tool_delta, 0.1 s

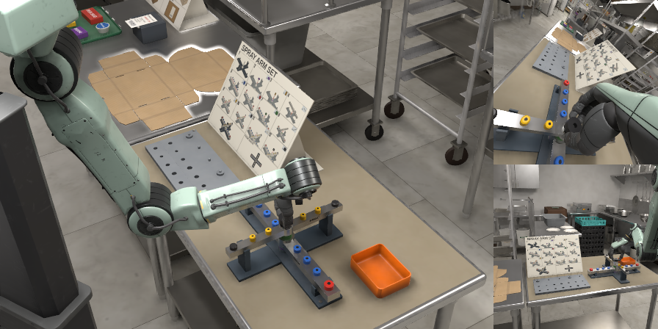R 51 1140 1220, 1 100 0, -13 0 99, 28, tips 21 31 148, 31 79 150, 8 79 150, -14 51 67. Base. Camera 1265, -3 62 78, 100 4 0

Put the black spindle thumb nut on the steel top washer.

R499500502500500522485t502518495i499490497m499491496r500500500 B500500500
